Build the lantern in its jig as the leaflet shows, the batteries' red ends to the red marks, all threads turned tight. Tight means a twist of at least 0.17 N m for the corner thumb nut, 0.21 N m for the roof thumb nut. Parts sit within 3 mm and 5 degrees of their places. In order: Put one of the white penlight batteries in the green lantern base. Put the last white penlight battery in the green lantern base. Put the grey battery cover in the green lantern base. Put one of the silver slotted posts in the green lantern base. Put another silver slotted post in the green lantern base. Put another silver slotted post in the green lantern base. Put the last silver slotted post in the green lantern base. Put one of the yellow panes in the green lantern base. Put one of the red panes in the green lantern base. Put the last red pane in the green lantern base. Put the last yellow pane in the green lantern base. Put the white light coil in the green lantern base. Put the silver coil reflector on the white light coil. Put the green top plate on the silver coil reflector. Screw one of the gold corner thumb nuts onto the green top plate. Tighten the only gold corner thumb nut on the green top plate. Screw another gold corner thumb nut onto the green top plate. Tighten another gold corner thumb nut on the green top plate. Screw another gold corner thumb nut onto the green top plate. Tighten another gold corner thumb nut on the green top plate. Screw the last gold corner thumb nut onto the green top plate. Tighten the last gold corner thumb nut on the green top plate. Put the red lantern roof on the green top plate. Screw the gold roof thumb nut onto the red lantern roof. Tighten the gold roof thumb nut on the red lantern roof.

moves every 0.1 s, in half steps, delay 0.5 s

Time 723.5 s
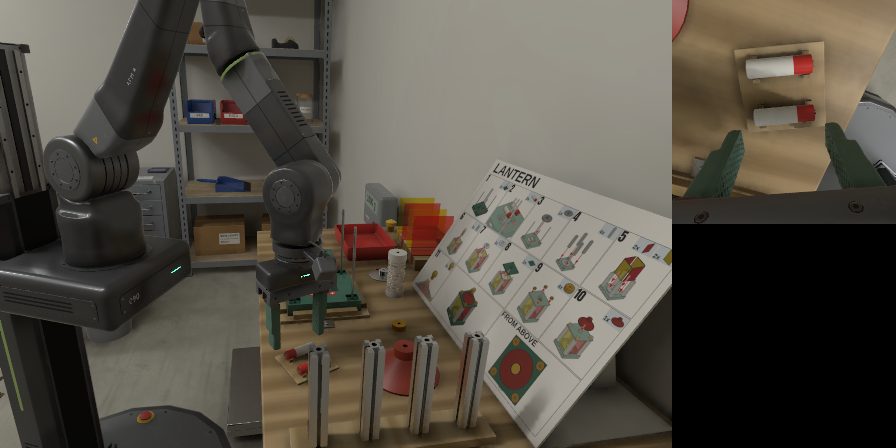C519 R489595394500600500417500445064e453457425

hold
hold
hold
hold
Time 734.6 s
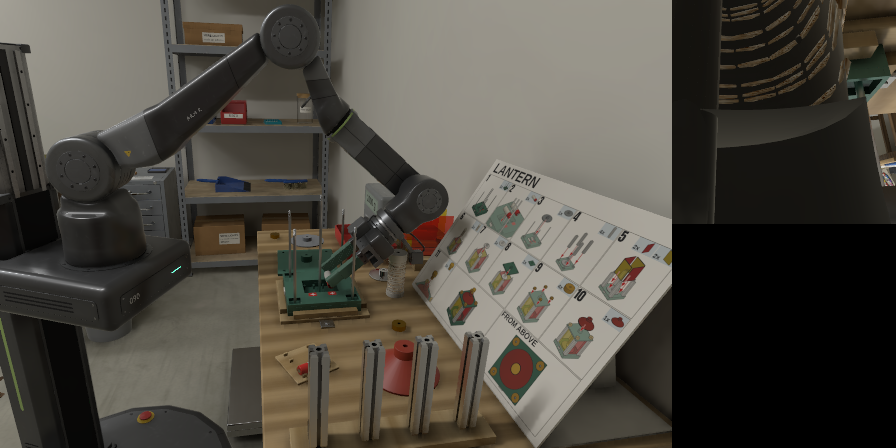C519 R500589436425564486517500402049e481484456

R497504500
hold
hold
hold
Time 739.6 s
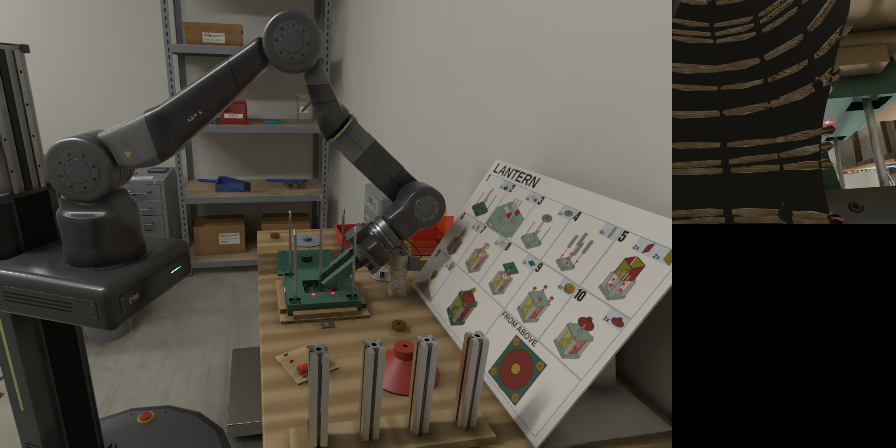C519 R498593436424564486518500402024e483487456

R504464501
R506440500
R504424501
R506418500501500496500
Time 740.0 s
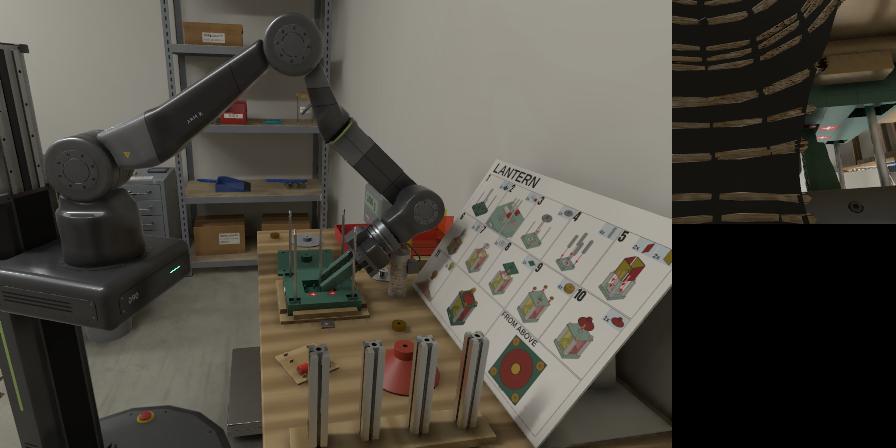C519 R498593436424563486518500402024e483487456

R507416501503500486500
R507416501506500475500
R507414501507500465500
R508412500507500462500
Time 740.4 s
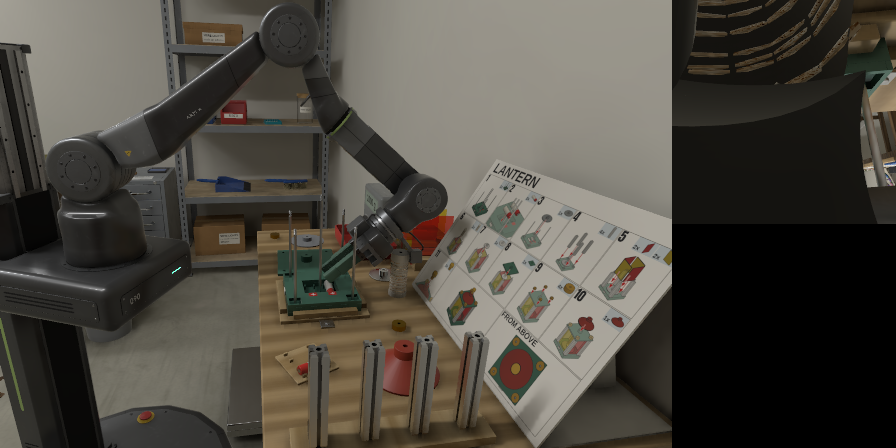C519 R499586436425564486518500402024e480482456

R506408500504500470500
R503410497504498482540
R499428487506490489500
R496454473508476494500
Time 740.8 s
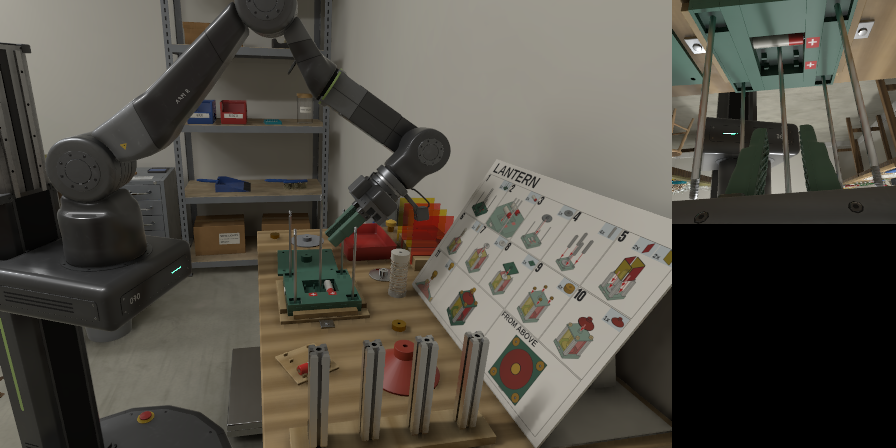C519 R501568436432572488518500402024e469468455

R494488452513456496500
R493516434517438491500
R490532419521426490500
R490538411524418490500
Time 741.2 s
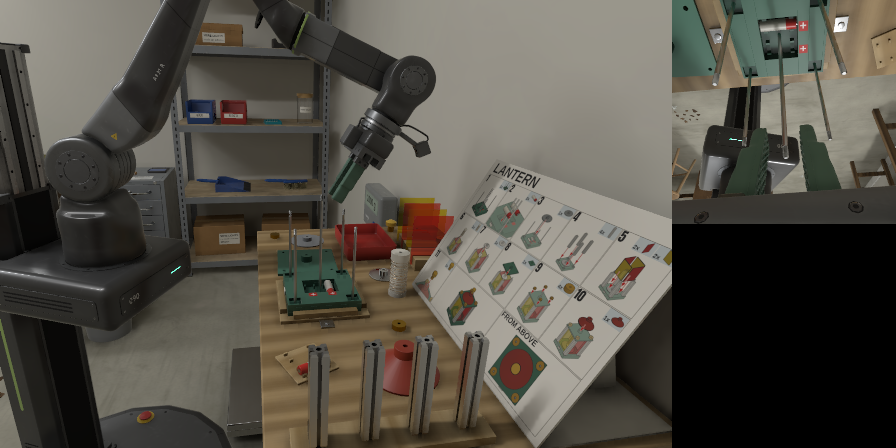C519 R503546436451587491520501402024e449451453

R491538412523414489500
R491538415523416489500
R493536419523420489500
R493536425523424489500
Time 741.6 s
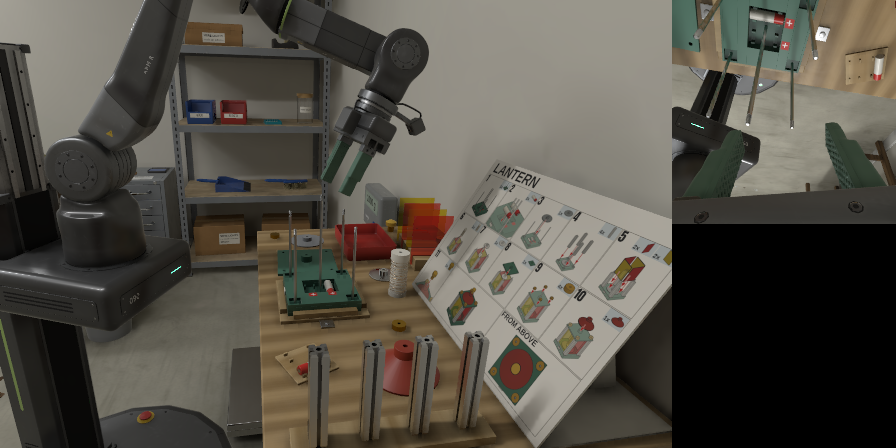C519 R502544426459590486548508413064e446449451

R491532429521426490500
R491532432518430490500
R491534435518432490500
R491540441517436491500
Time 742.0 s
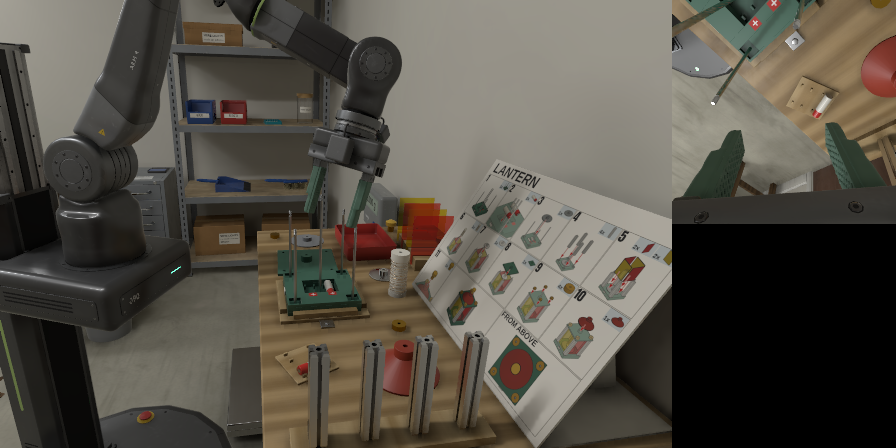C519 R500553407477596482591515460064e441446443

R493562453513448493500
R494582469510464496500
R497588486506482497500
R500582497501494499500
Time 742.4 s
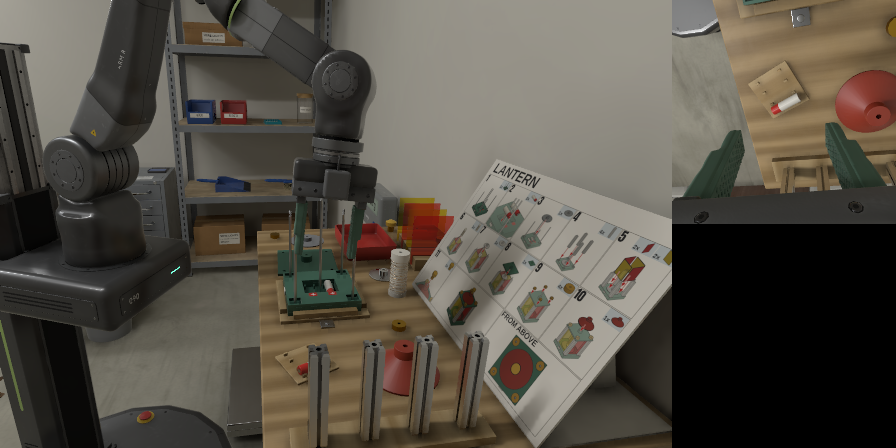C519 R499562389494599491597508523064e440447432

R497562503
R497542503
R499520501
hold
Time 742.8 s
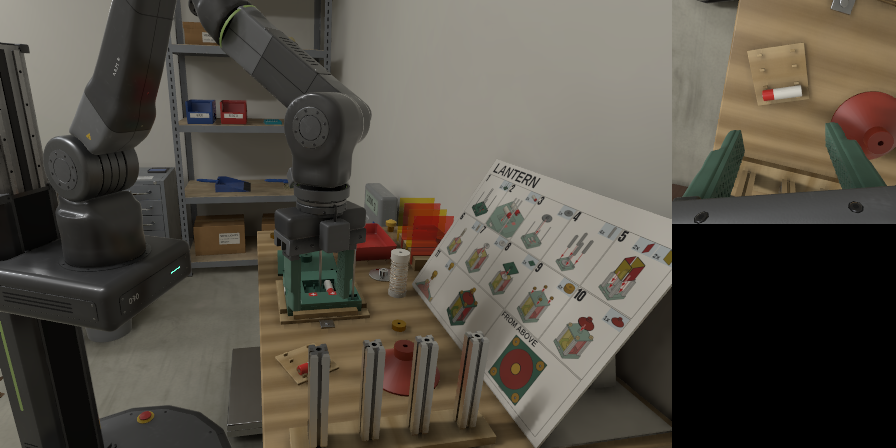C519 R498574380499600500585501553064e445452424

hold
hold
hold
hold
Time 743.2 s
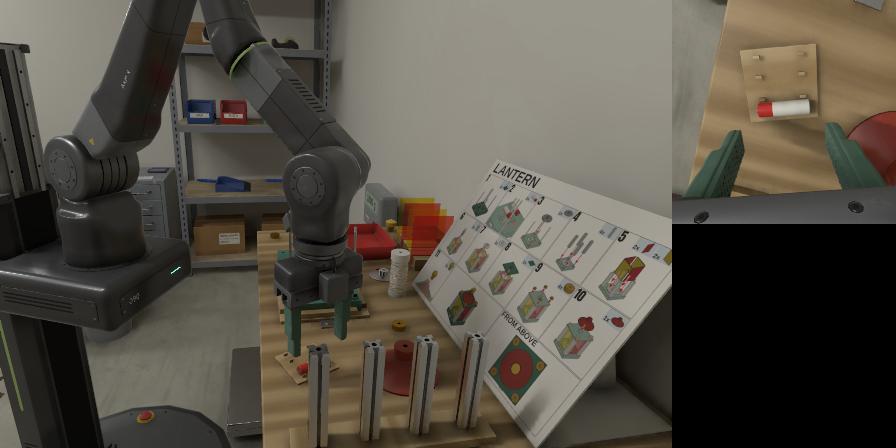C519 R498589380500600501583500556064e453460419

R499498504
hold
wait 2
R497518500
R497538500499498499500
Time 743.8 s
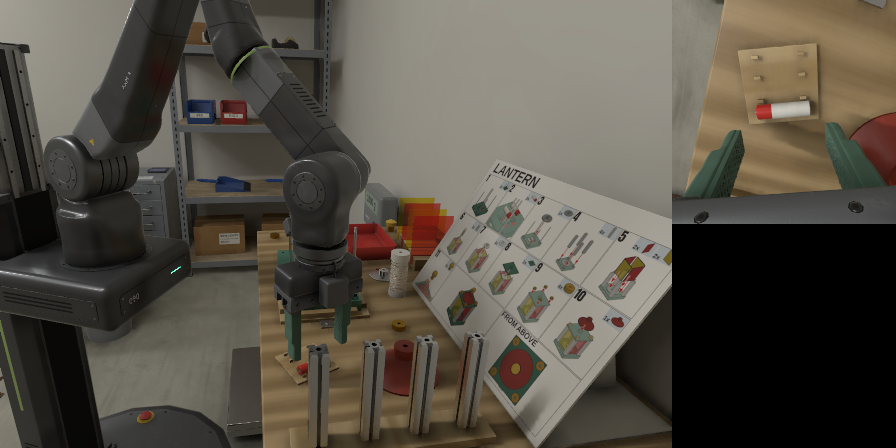C519 R498589380500600500583500556064e453459419

R499540499
R499530501500500500500
R499516501
hold
hold
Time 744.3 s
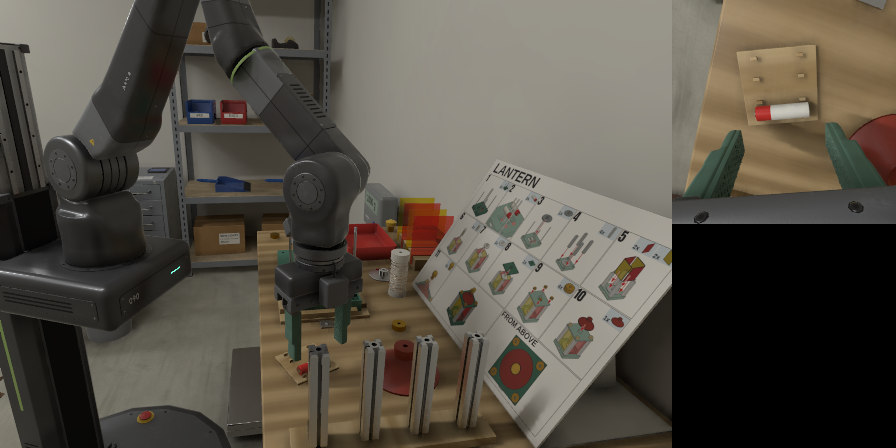C519 R498591380500600500583500556064e454460419

R499498501500500500480
R499500501
hold
hold
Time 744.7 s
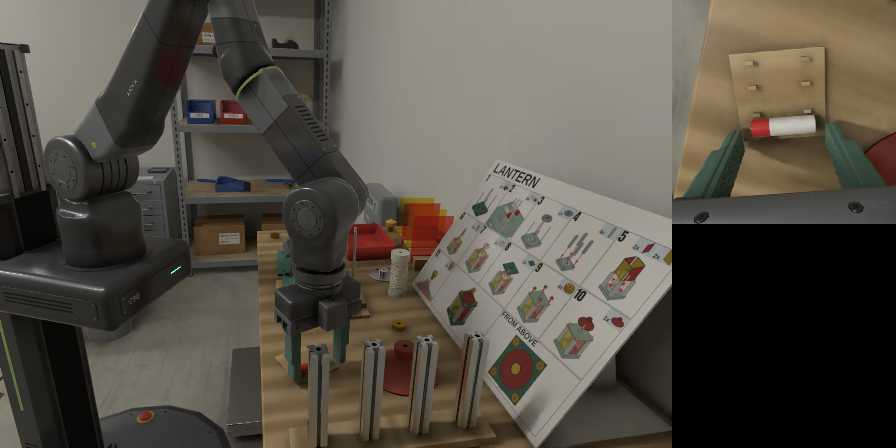C519 R498598380500600500583500556064e458464417

hold
hold
R499498501500500500493
R499498501500500500504
hold
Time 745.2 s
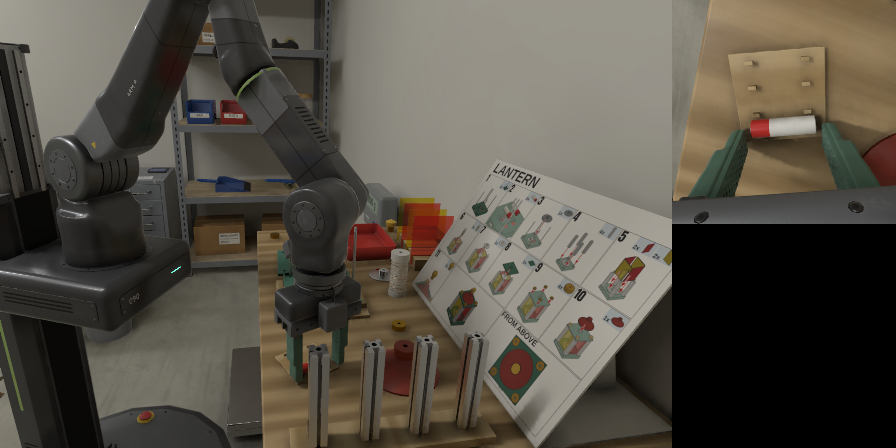C519 R498598380500600500583500556049e458464417

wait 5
R499472501
R499440501
R497408503
R497388503500506500500
R496380507497520500500
R496388513496536501500
R494412520494554503500
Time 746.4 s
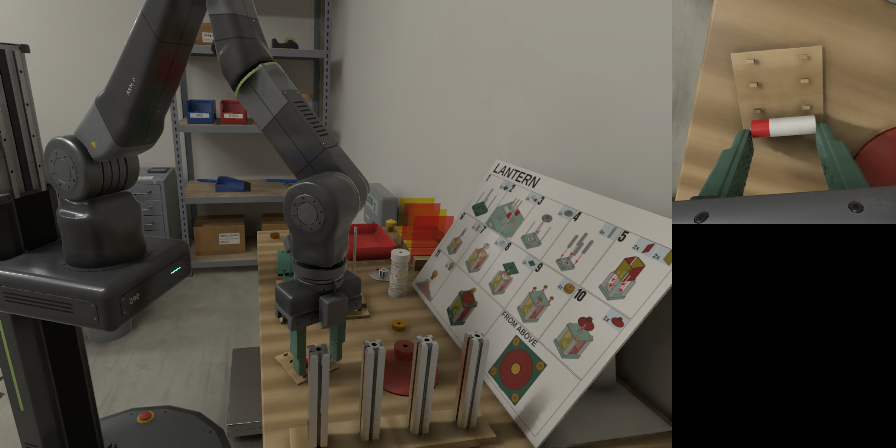C519 R498594380500600500583500556049e457463418

R493440524492568503500
R492466528492578503500
R490482533492586503500
R489490531492588503500
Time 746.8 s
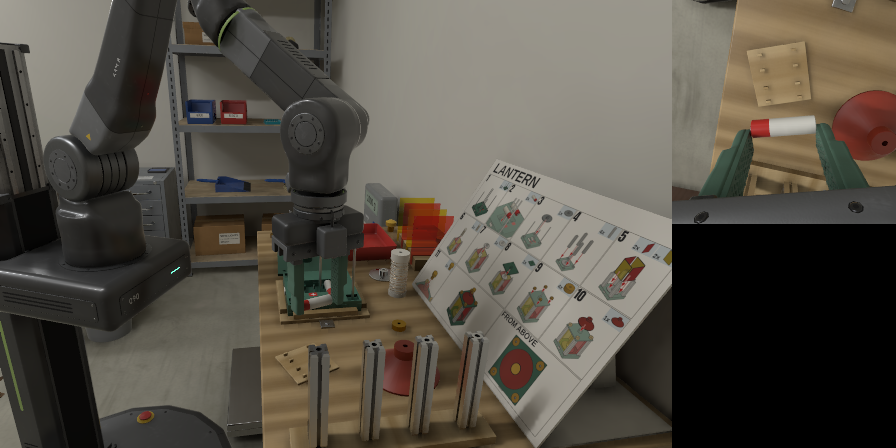C519 R497570381500600499588500547049e444451424

R489492531489588503500
R489492534489592503500
R487494535492594503500
R489494537493594504500
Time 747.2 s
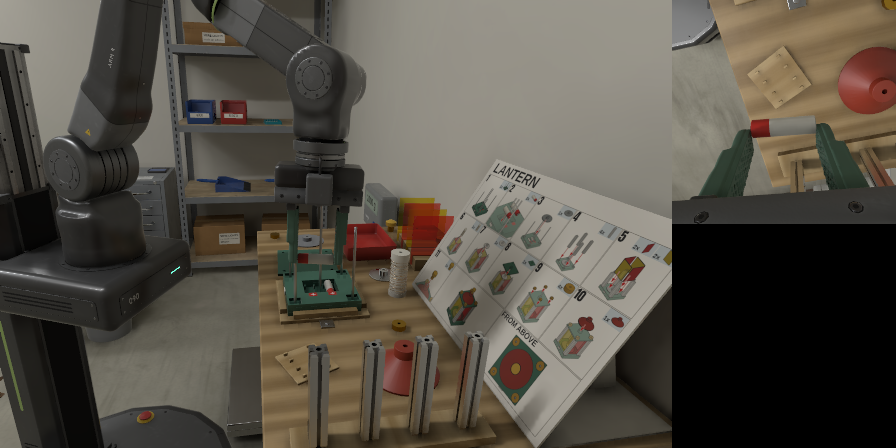C519 R496559386496600494600503495049e437445431

R489494537496596507500
R489492540500596508500
R487492541503596508500
R487492541504596510500
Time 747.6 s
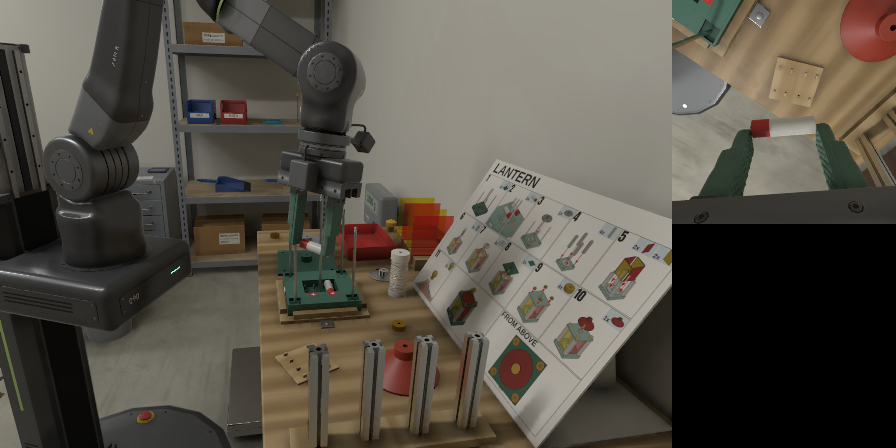C519 R494557394489599491573502432049e436444435

R490492541506596511500
R493492541506596511500
R493492541504596510500
R493492541506596508500
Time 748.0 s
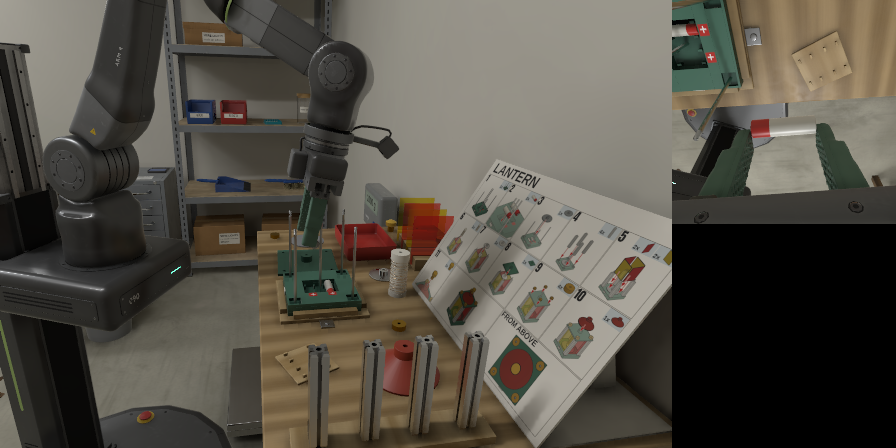C519 R492556402480598500510502400049e437445437

R495492542506596508500
R497492540509596506500
R500492540510596501500
R500490537508596497500
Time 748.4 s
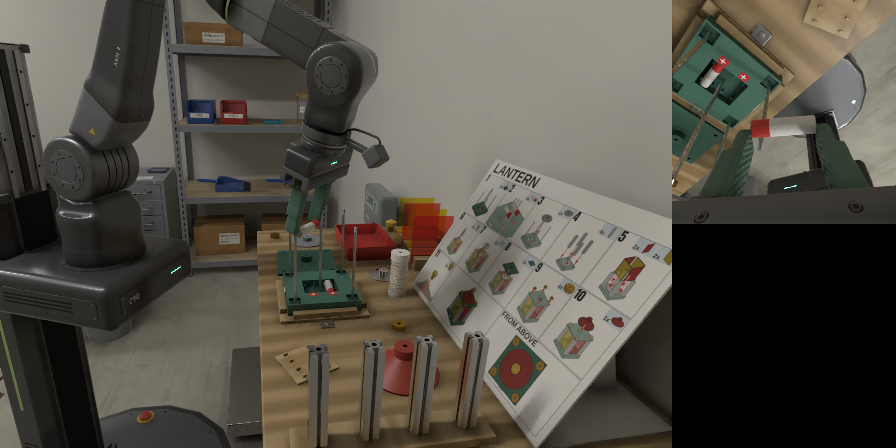C519 R490554411479596520440503420049e436444436

R500490537508596494500
R500492534510596493500
R500492531511594494500
R500492528510590496500
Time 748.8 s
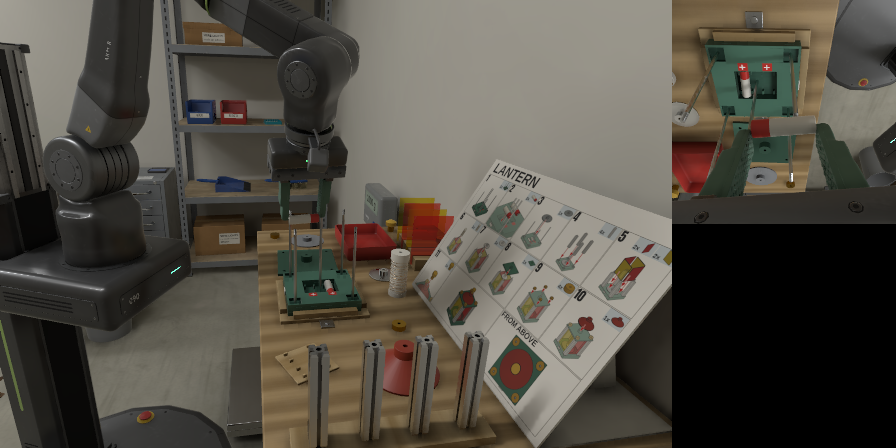C519 R490553421498593536400502490049e427440437

R500492525508586494500
R500492523507578496500
R499496518507566496500
R499508513506548497500
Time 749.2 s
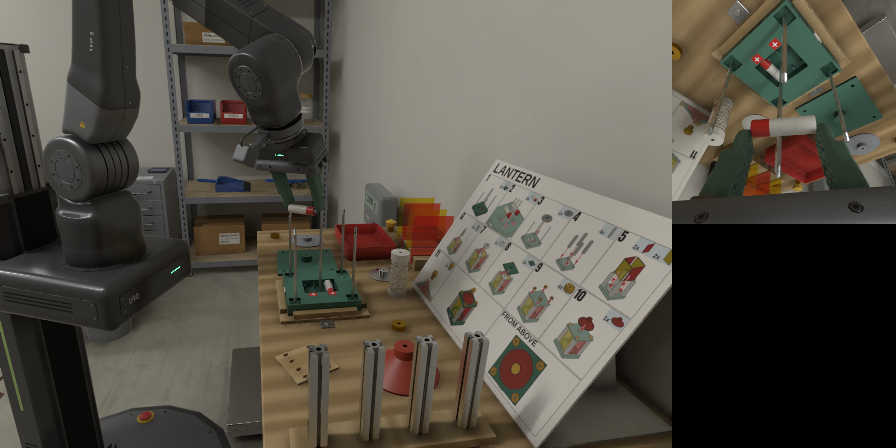C519 R490551428525590534415504552049e416437441

R499522510504534496500
R503536506504518490500
R504546501504506484500
R504544499503502483500
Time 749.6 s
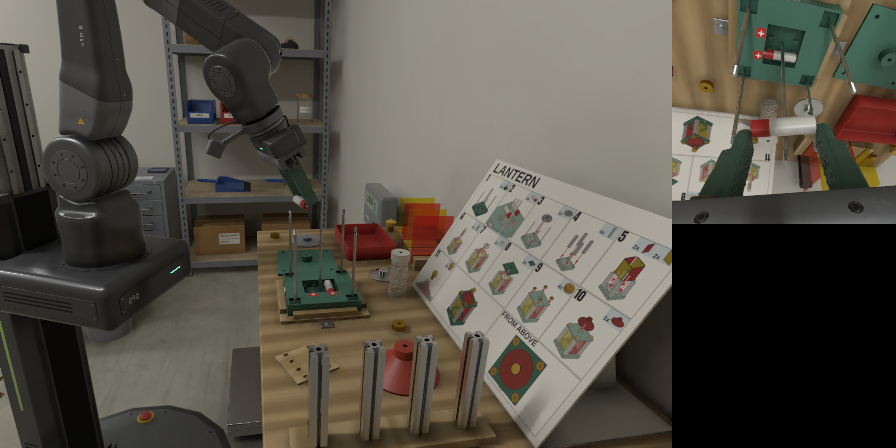C519 R490550433545587517461502592049e403434448

R503534500503500483500
R500528503503498486500
R503524503504498487500
R503522503504498487500
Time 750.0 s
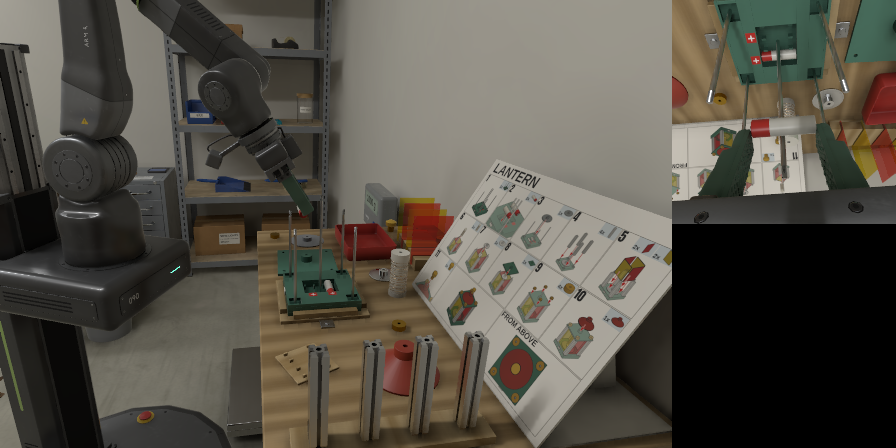C519 R490556435553584510482500598049e403434449

R504520501503500486500
R504522501503500486500
R504528501504498484500
R506536500503498483500
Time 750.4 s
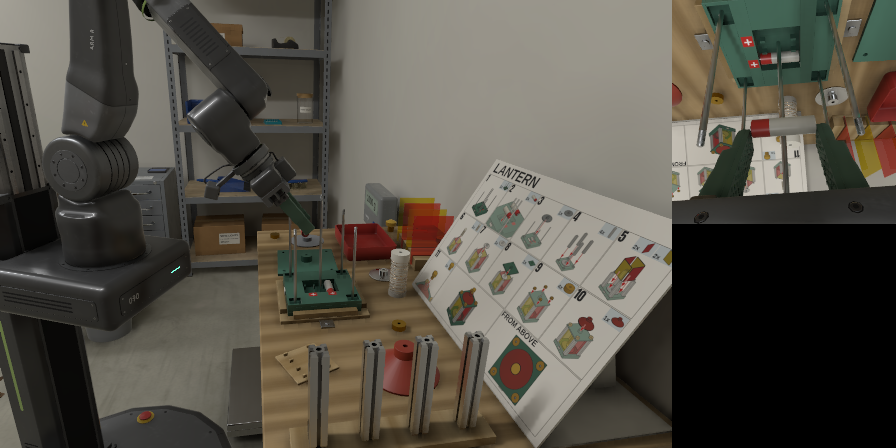C519 R491564435564576512482500598049e414436444

R507540499501500487500
R504546499500500492500
R501550501
R501544501
